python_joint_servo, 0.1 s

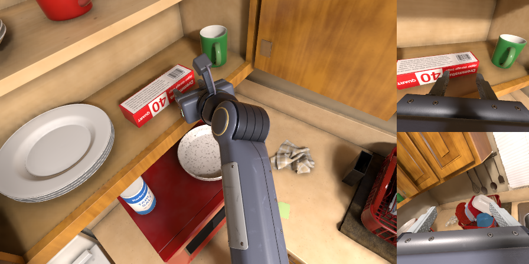R joints -4 -43 -20 121 48 50 124, 317 -267 1383, 84 54 -7, 47 -78 -41, 110. L joints 42 -13 6 71 131 -45 33, 302 661 1499, 36 87 -33, 92 -39 0, 55. Torso joints 594. Camera 35 355 1823, 42 48 -77, 65 -75 -11
right.servo_j([-0.067, -0.742, -0.354, 2.106, 0.831, 0.870, 2.160])
right.gripper.move(0.110)
left.servo_j([0.739, -0.225, 0.111, 1.243, 2.284, -0.790, 0.584])
left.gripper.move(0.055)
torso.move(0.594)

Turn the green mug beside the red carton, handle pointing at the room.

left.servo_j([0.725, -0.199, 0.121, 1.288, 2.220, -0.607, 0.640])
left.gripper.move(0.052)
